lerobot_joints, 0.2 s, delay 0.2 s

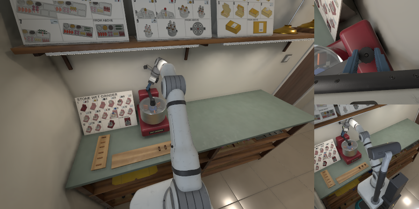R joints 9 48 51 27 76 -81, 786 -15 279, 18 41 -89, 92 -39 0, 32. Torso joints 548. Base. Camera 9 126 731, 75 -21 -63, -27 -96 0
{"j1.pos": 8.8, "j2.pos": 47.8, "j3.pos": 51.1, "j4.pos": 26.6, "j5.pos": 75.5, "j6.pos": -81.4, "grip.pos": 29, "t1.pos": 548.2, "forward.pos": 0.0, "left.pos": 0.0, "turn_left.pos": 0.0}

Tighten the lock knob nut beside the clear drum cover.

{"j1.pos": 6.4, "j2.pos": 39.3, "j3.pos": 66.6, "j4.pos": 21.5, "j5.pos": 55.7, "j6.pos": -51.9, "grip.pos": 18, "t1.pos": 548.3, "forward.pos": 0.2, "left.pos": 0.0, "turn_left.pos": 0.0}
